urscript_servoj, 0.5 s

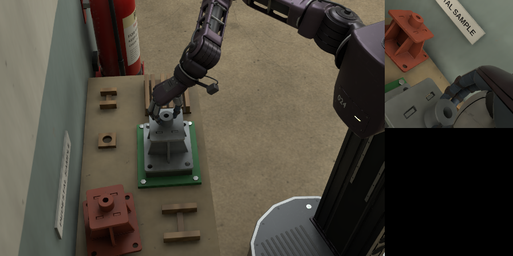R joints 104 65 -110 121 53 -61 70, 505 -230 159, 6 0 -100, 100 -4 6, 29, tips 13 18 105, 20 59 105, 5 60 105, -8 36 47, -18 35 42. Torso joints 688. Base. Camera 797 554 1088, -28 -59 -76, -91 41 1
servoj([1.8089, 1.1288, -1.9277, 2.1036, 0.9178, -1.0708, 1.2226])
rq_move(164)
set_thumb([0.013, 0.018, 0.105])
set_index([0.020, 0.059, 0.105])
set_middle([0.005, 0.060, 0.105])
set_ring([-0.008, 0.036, 0.047])
set_little([-0.018, 0.035, 0.042])
set_torso([0.688])
set_base([0.000, 0.000, 0.0000])

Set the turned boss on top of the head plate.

servoj([1.8205, 1.1192, -1.9675, 2.0978, 0.8987, -1.0478, 1.2450])
rq_move(211)
set_thumb([0.014, 0.036, 0.100])
set_index([0.019, 0.050, 0.103])
set_middle([0.005, 0.051, 0.103])
set_base([0.000, 0.000, -0.0002])
